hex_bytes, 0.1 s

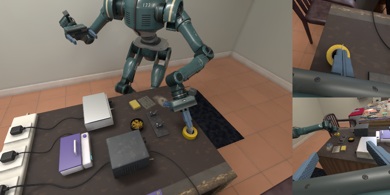R -318 308 800, 70 17 -70, -71 0 -71, 110. L 199 519 404, 32 67 -67, -93 9 -36, 0. Camera 574, 2 67 74, 100 -2 0

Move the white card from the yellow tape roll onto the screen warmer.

80080080080080080000084F7FA7BB800800800FFF
